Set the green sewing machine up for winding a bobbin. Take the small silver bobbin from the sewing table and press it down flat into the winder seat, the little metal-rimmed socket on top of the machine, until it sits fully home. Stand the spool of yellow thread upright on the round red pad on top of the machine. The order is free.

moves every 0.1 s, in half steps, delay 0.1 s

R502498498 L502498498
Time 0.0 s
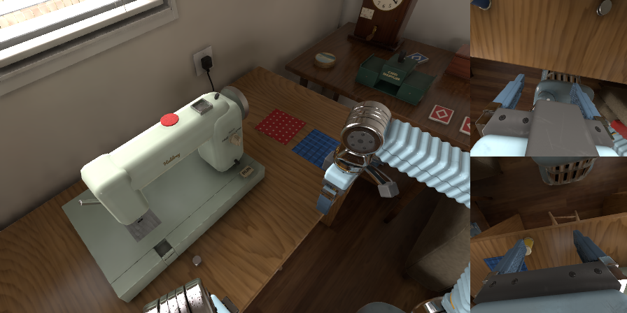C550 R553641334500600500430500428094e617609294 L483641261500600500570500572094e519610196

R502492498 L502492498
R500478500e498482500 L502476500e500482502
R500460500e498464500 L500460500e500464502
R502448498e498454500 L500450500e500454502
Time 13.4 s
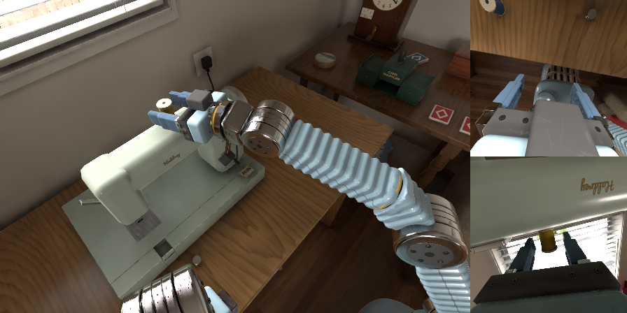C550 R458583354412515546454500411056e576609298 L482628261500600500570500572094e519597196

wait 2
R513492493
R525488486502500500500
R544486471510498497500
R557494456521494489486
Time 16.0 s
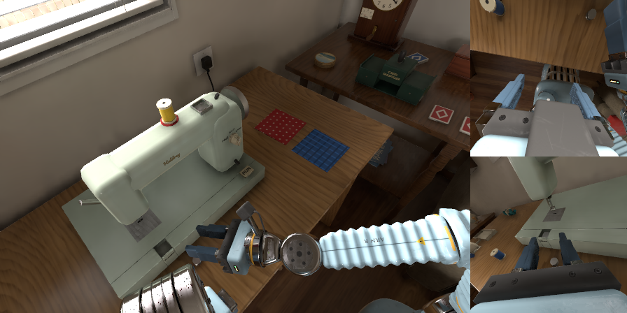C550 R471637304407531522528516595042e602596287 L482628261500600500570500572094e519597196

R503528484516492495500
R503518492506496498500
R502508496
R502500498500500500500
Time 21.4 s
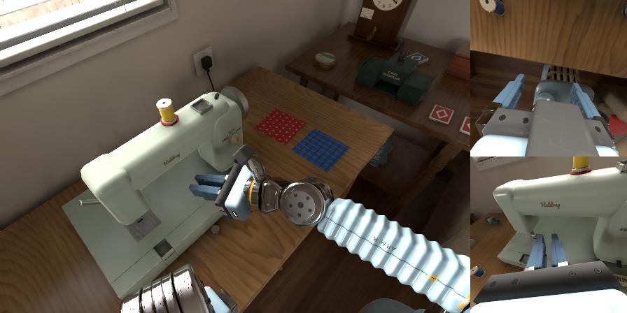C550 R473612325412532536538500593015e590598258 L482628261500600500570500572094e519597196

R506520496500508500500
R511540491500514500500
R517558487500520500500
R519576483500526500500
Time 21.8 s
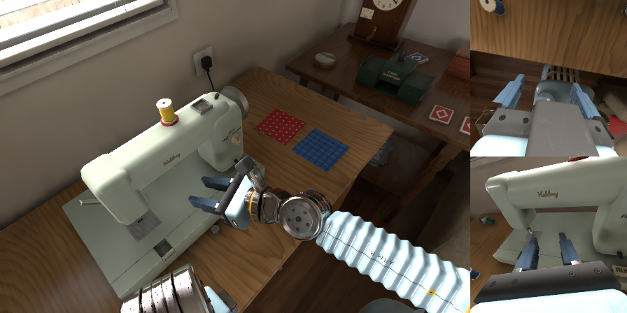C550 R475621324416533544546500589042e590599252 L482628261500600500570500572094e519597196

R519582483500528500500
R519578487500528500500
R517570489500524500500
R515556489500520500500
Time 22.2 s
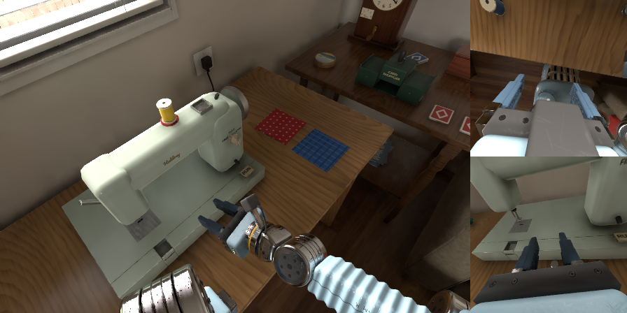C550 R479637321426532559562500578042e584607237 L482628261500600500570500572094e519597196

R513542491500516500500
R509528493500510500500
R506518496500506500500
R506508500
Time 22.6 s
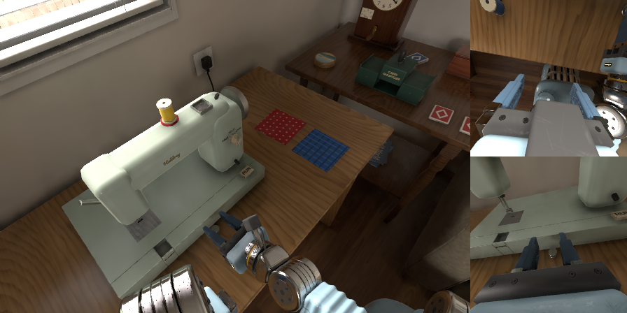C550 R480645319431532565569500573042e580614228 L482628261500600500570500572094e519597196

hold
hold
hold
R498504504
R495510508
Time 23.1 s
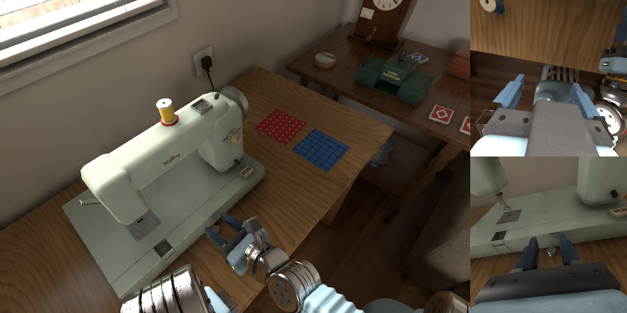C550 R480645319431532565569500572042e580614228 L482628261500600500570500572094e519597196

R493518510
R493522508
R496522506
R498518504
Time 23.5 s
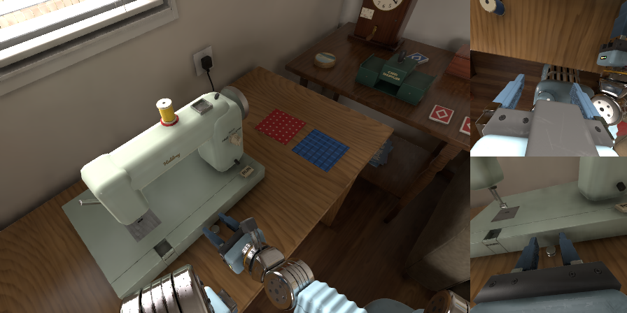C550 R478651321431532565569500572042e579610235 L482628261500600500570500572094e519597196

R500510502
R502504500
R502500500
R502498500
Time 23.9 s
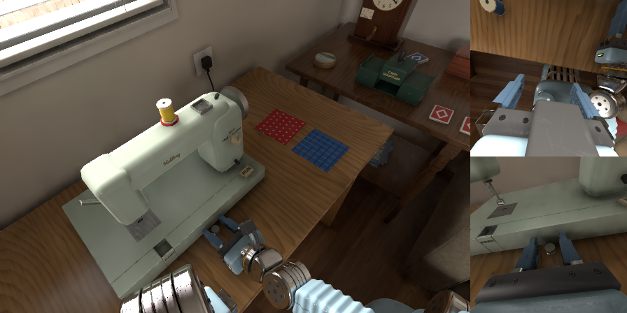C550 R478653321431532565569500572042e580608238 L482628261500600500570500572094e519597196

hold
R502498498500500500474
hold
R502496500
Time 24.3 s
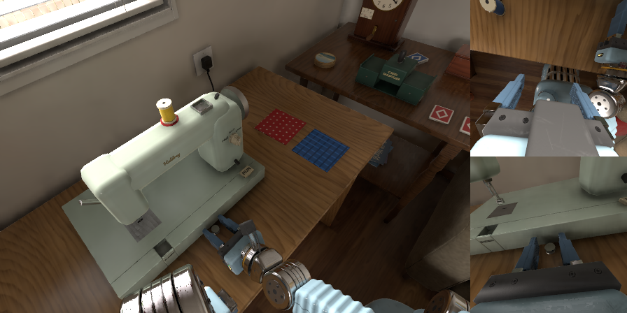C550 R478653321432532565569500572026e580609238 L482628261500600500570500572094e519597196

hold
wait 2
R502496500500500500494
hold
hold
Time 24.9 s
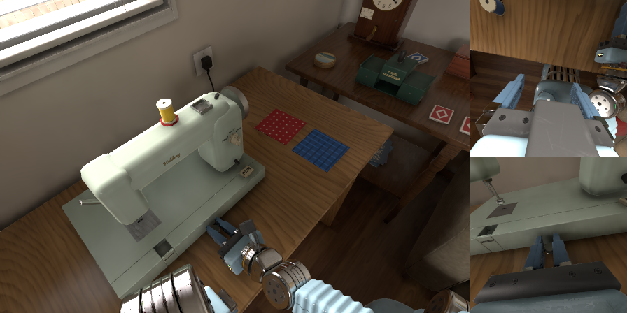C550 R478653321432532565569500572020e579609238 L482628261500600500570500572094e519597196

hold
hold
R504486500
R504470502
R502446502
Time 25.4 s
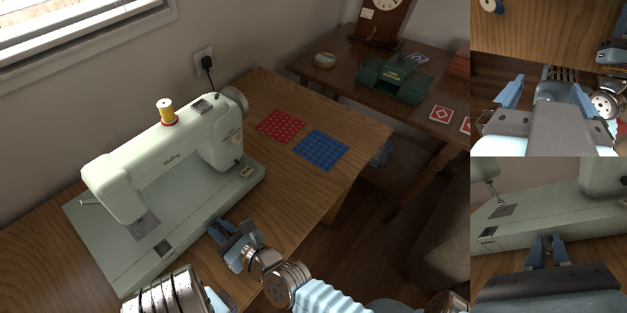C550 R478650322431533565569500572020e579610235 L482628261500600500570500572094e519597196

R502426506
R503406512500498500500
R504400524500496500500
R503400538500492502500
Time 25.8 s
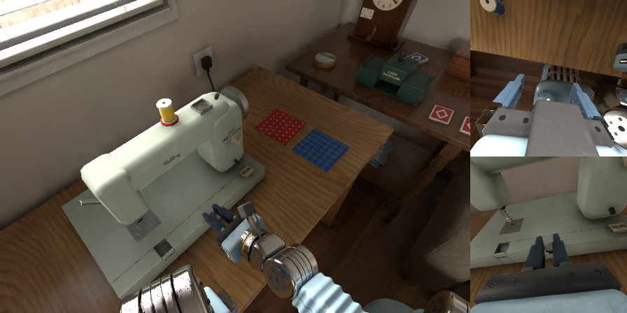C550 R478633324431533564568500573020e574617229 L482628261500600500570500572094e519597196

R503402544500490502500e508458563
R501402544502490502500
R499398540502490502500
R498396534500490500500
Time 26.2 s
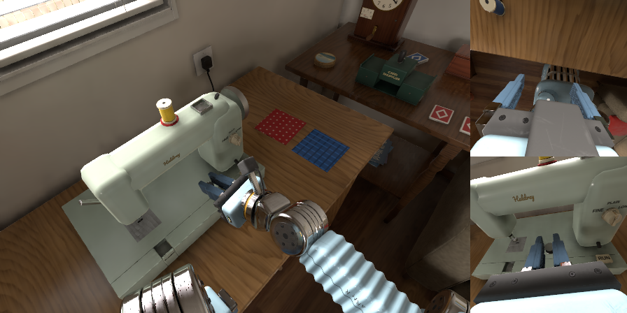C550 R478613333426532559563500578020e575610241 L482628261500600500570500572094e519597196

R498396530500490500500
R498394528500490502500
R496398532500492502500
R494414552502492502500
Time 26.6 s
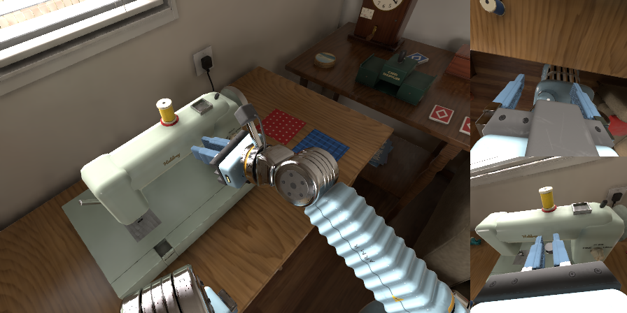C550 R477591340423533554558500582020e572607256 L482628261500600500570500572094e519597196

R495434570502494502500
R496460578500494502500
R499478576
R499492566
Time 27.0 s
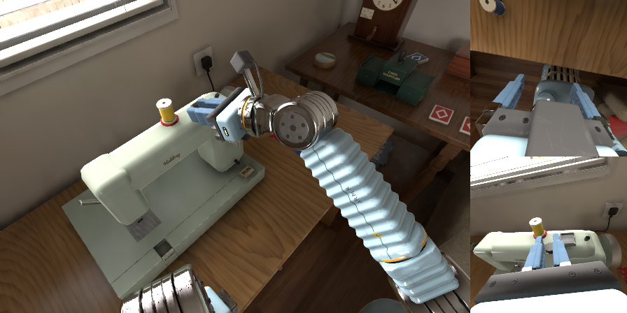C550 R476582355421533552555500584020e568609278 L482628261500600500570500572094e519597196

R500498552
R501500536
R500500524
hold
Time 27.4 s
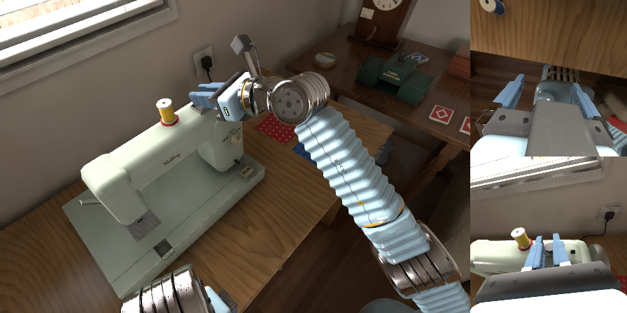C550 R475583363421533551554500584020e567611288 L482628261500600500570500572094e519597196

hold
hold
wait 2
R502500500
R502504500
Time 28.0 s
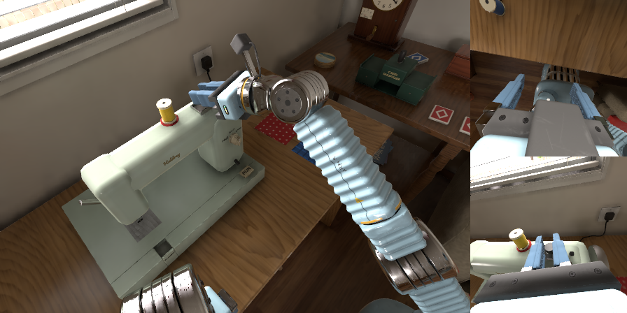C550 R475583364421533552555500584020e567611288 L482628261500600500570500572094e519597196

R502506498
R502506498
R502506500
R502508500
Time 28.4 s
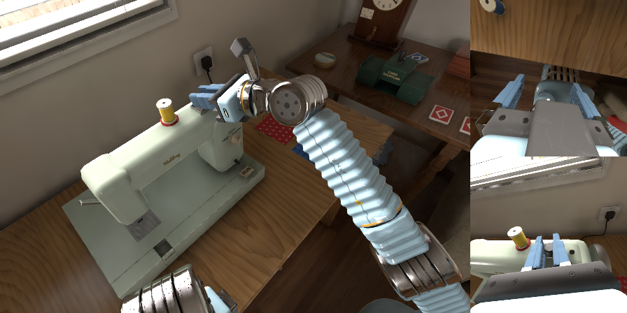C550 R475585364421532552555500584020e567611286 L482628261500600500570500572094e519597196

R502508498
R504508498
R504506500
R502508500
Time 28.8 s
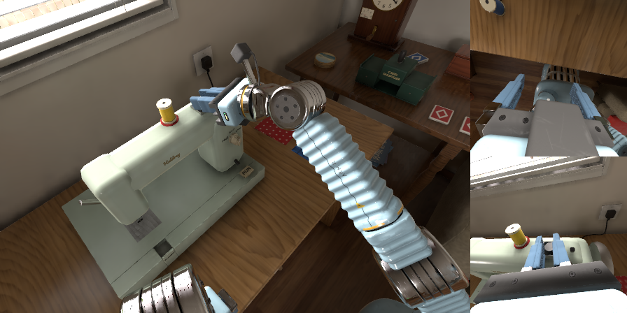C550 R475587364421532552555500584020e568610284 L482628261500600500570500572094e519597196

R502512500
R502498500
hold
hold
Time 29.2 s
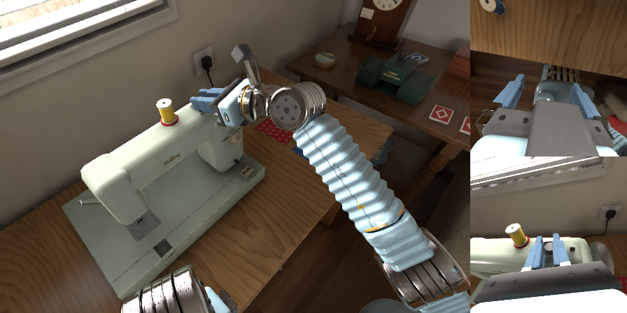C550 R475587364421532552555500584020e568610283 L482628261500600500570500572094e519597196

hold
hold
hold
R502496498500500500511
hold
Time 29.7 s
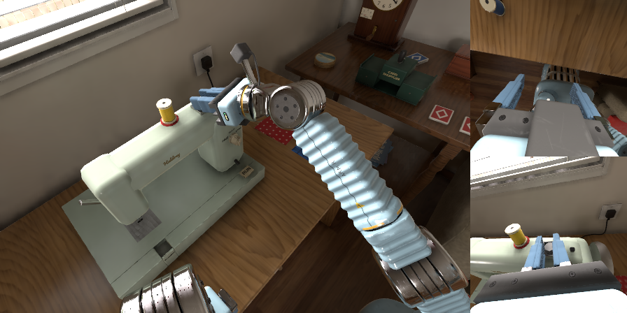C550 R475586364421532552555500584025e567610284 L482628261500600500570500572094e519597196

hold
hold
hold
R504496500
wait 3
R502486498
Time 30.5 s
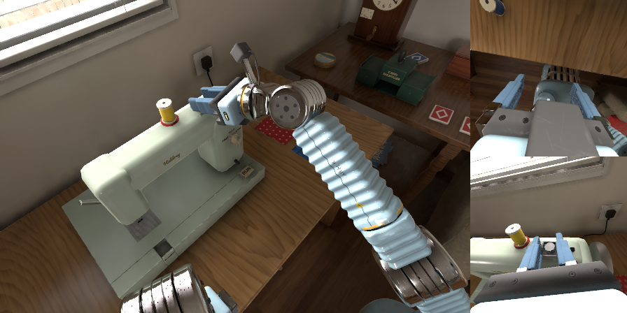C550 R475586364421533552555500584031e567610284 L482628261500600500570500572094e519597196

R506476496
R527476486
R548480471
R567484457
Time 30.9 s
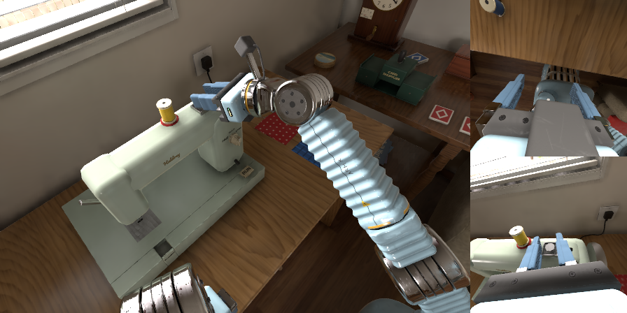C550 R480582361421532552554500584031e571607280 L482628261500600500570500572094e519597196

R574492453500500500540
R571496455500500500540
R563496460500500500540
R550496470500500498540
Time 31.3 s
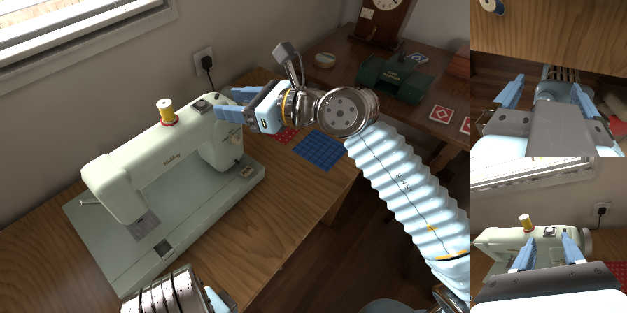C550 R494582351420532551554500584065e583600265 L482628261500600500570500572094e519597196

R540496477500502498529
R529498484
R519496489
R510496495
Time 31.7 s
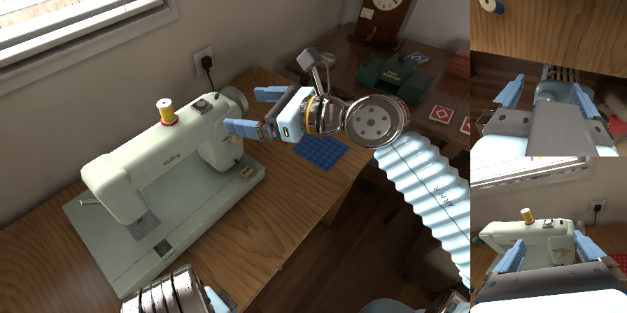C550 R500581348421532552555500584094e588598259 L482628261500600500570500572094e519597196

hold
hold
hold
hold
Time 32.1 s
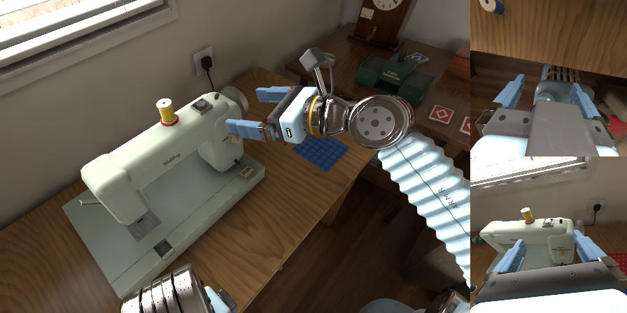C550 R500581348421532552555500584094e588598259 L482628261500600500570500572094e519597196

hold
hold
hold
hold
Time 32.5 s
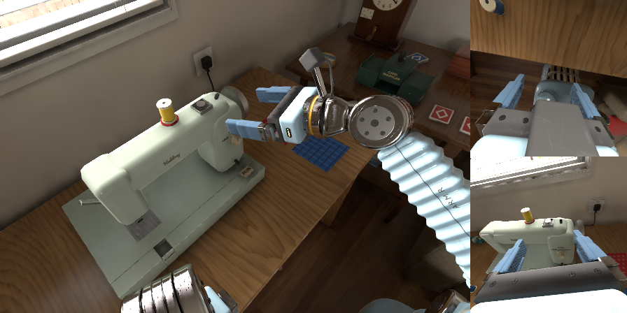C550 R500581348421532552555500584094e588598259 L482628261500600500570500572094e519597196

done
